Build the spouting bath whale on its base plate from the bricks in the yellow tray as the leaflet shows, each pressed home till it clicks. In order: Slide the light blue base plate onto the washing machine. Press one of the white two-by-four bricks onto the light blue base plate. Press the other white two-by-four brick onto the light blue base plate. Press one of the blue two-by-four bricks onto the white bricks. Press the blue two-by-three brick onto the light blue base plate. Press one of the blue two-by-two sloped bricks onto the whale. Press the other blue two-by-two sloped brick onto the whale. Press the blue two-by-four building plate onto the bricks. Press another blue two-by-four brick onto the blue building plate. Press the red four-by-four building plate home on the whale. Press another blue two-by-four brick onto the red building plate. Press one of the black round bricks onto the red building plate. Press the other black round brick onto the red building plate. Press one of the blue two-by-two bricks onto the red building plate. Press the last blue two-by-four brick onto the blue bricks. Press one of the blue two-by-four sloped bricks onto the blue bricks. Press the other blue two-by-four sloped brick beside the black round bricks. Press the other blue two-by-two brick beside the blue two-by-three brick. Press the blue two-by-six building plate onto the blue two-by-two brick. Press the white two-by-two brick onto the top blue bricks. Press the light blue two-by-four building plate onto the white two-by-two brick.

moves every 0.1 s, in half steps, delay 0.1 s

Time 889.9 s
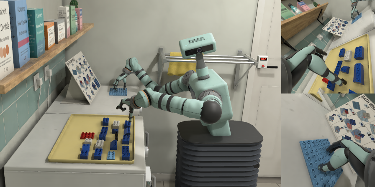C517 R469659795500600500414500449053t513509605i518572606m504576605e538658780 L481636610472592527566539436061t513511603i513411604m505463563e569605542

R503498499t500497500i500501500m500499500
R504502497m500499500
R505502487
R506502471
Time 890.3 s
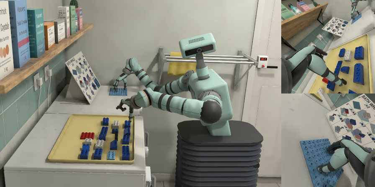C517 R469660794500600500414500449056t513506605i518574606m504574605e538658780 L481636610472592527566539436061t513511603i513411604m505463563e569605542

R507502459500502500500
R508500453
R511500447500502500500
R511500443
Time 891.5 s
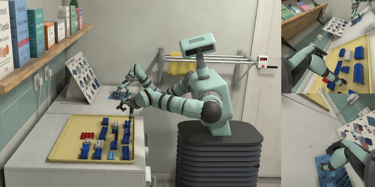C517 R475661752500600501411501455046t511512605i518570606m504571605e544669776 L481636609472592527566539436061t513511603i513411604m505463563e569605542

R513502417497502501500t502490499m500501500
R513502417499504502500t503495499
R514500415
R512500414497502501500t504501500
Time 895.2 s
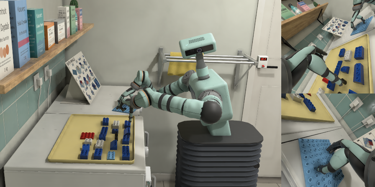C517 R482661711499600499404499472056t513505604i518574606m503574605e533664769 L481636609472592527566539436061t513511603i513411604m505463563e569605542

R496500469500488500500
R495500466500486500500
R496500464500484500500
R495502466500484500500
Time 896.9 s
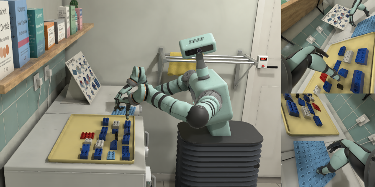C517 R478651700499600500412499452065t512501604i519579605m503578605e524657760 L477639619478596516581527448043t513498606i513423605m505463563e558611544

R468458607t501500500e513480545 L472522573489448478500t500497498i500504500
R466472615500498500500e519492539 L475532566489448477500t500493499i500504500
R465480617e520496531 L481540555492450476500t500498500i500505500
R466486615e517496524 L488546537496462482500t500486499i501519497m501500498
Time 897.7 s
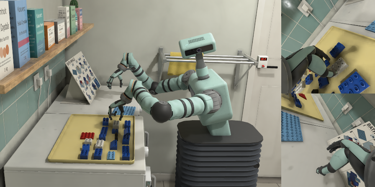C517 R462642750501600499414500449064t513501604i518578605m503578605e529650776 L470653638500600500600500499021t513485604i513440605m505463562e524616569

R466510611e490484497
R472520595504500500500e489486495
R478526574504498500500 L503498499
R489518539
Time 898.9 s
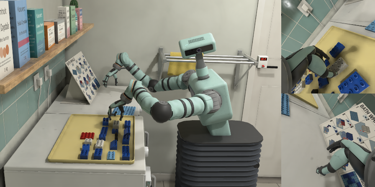C517 R453647776501600500414501448064t513501604i518578605m503578605e528646777 L470654638500600500600500499027t513487604i513434605m505463562e524616569

L503498499
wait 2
L506500501501500498500
L508502502
L506508501
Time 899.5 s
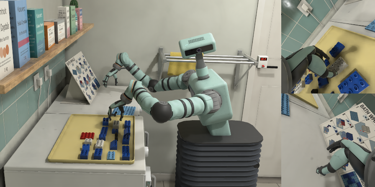C517 R453647776501600500414501448064t513501604i518578605m503578605e528646777 L470654638500600500600500499027t513488604i513434605m505463562e524616569

L504512500500502500500
L503514499
L503516499t500497500i500503500
L503512499t500491500i500508500
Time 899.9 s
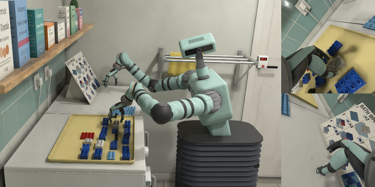C517 R453647776501600500414501448064t513501604i518578605m503578605e528646777 L471657638500600500600500498027t513488604i513434605m505463562e524618568

L503504499t500493500
L503500499t500494499m500500499
Lt500490498i501509498m500500497
Lt501485496i502514496
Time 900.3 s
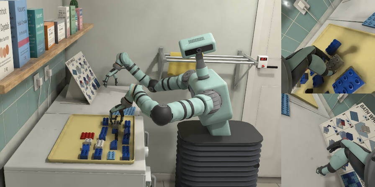C517 R453647776501600500414501448064t513501604i518578605m503578605e528646777 L471659638500600500600500498017t513481604i513440605m505463562e525619568

L503492499t501486497m500500497
L502470501t501486497i502514497m500500497
L504448506
L510444543500502500500m500500497
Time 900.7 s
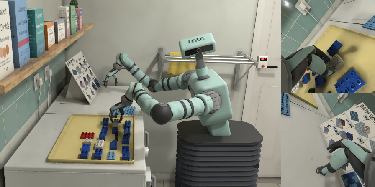C517 R453647776501600500414501448064t513501604i518578605m503578605e528646777 L471655638500600500600500498015t513480604i513441605m506463558e524618568

L518450583500504500500t501487497i501512497
L522466610500506500500t501493498i501506498m500500498
L500500496500500500500t499508503i498492503m500500506
Lt499506502i499495502
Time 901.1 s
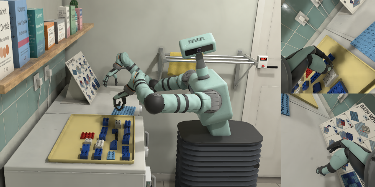C517 R453648776501600500414501448064t513501604i518578605m503578605e528646777 L474647654501600500600499495000t514466601i515455602m506463555e517611581

Lt500499500i500502500m500500503
Lt501490497i502511496m500500497
Lm500500497
L502496501t499509503i498491503m500500503
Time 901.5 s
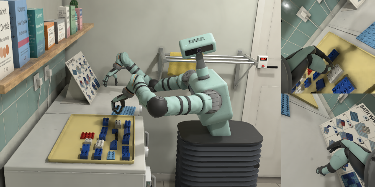C517 R453647776501600500414501448064t513501604i518578605m503578605e528646777 L472649647501600500600499497000t514466602i515456602m506463559e520613575

L499492484500506500500t499516503i498484503
L494488459500516500500t499520502i498480502
L487486428500530500500t500520501i499480501
L479486404500544500500t500519500i500481500
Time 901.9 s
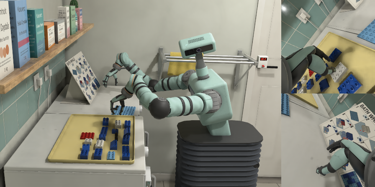C517 R453647776501600500414501448064t513501604i518578605m503578605e528646777 L471647641501600500599499488017t513481605i513440605m506463562e523613571

L477488392500554500500t500519500i500481500
L477490392500558500500t500514500
L477492396500558500500
L477494401499558502500
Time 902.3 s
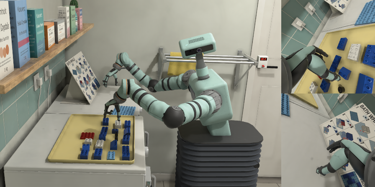C517 R453647776501600500414501448064t513501604i518578605m503578605e528646777 L465645618501600500586499449049t513502605i513419605m506463562e536617557

L479498404499560502500
L481500410500560500500
L481502414500558500500
L483506419497558501500
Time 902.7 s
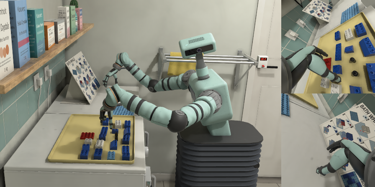C517 R453647776501600500414501448064t513501604i518578605m503578605e528646777 L460645597501600501555500417051t513504605i513418605m506463562e539621554

L484510427497560501500
L486514435497560501500
L491524453496552500500
L496532473496540500500
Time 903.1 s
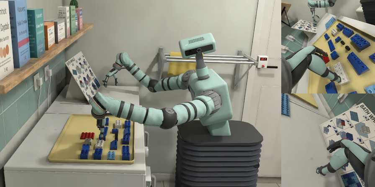C517 R453647776501600500414501448064t513501604i518578605m503578605e528646777 L456649581500600502514502401051t513504605i513418605m506463562e529621563

L501522489496524500500
L505506498496510500500
L505498503
hold
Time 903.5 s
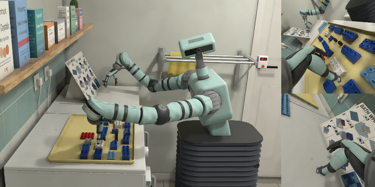C517 R453647776501600500414501448064t513501604i518578605m503578605e528646777 L456653578500600501499501400051t513504605i513418605m506463562e522620571

hold
hold
hold
L507496504
hold
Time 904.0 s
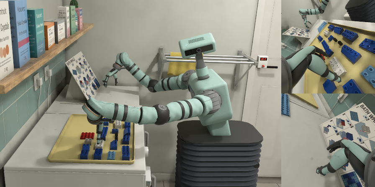C517 R453647776501600500414501448064t513501604i518578605m503578605e528646777 L456653578500600500499500400051t513504605i513418605m506463562e522620571

hold
hold
L504510500500502500500
L506522501
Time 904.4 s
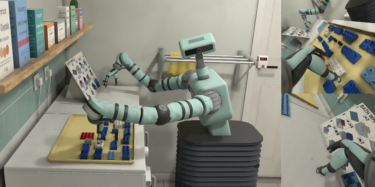C517 R453647776501600500414501448064t513501604i518578605m503578605e528646777 L456653578500600500499500400051t513504605i513418605m506463562e523620571

L505524503
L504522500t500499500i500503500
L504516500t500493500i500508500
L505506503t500490500i500511500
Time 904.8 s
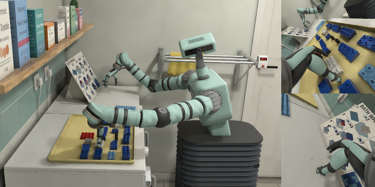C517 R453647776501600500414501448064t513501604i518578605m503578605e528646777 L456659578500600500498500400050t513504605i513418605m506463562e523623570

Lt500490500i500504500
Lt500500499
Lt500496500i500508500m500500499
Lt500489501i501517500m500500497
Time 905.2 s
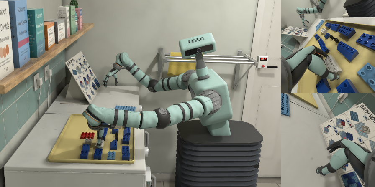C517 R453647776501600500414501448064t513501604i518578605m503578605e528646777 L456660578500600500498500400041t513497605i513424605m506463562e523624570

Lt501482500i502521499
Lt501481500i501518499m500500497
Lt501479499i501519498m500500497
hold
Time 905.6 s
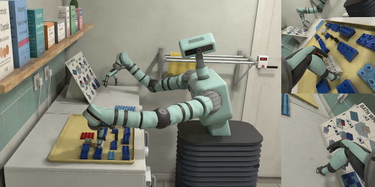C517 R453647776501600500414501448064t513501604i518578605m503578605e528646777 L456660578500600500498500400040t513498605i513428606m506463559e523624570

L504492500m500500497
L504470500
L506448510
L515446550500502500500m500500498
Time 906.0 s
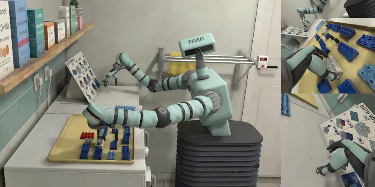C517 R453647776501600500414501448064t513501604i518578605m503578605e528646777 L456657578500600500498500400040t513498605i512427606m506463556e523623570

L524456593500504500500
L530472617500504500500
L530484625m500499498
L529490627503502499500
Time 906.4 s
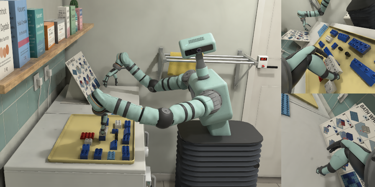C517 R453647776501600500414501448064t513501604i518578605m503578605e528646777 L460648596500600499496499400040t513498605i512427606m506463554e526623566

L531492628503504499500
L531494628
L531496628503502499500
L531498628
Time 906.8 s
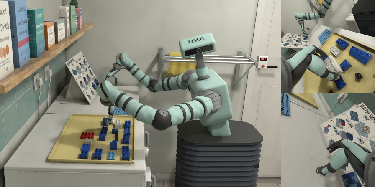C517 R453647776501600500414501448064t513501604i518578605m503578605e528646777 L466647624500600499494499400040t513498605i512427606m506462553e524626570

L531498628502502501500
L530500630502504501500
L529502629
L529504627502502501500
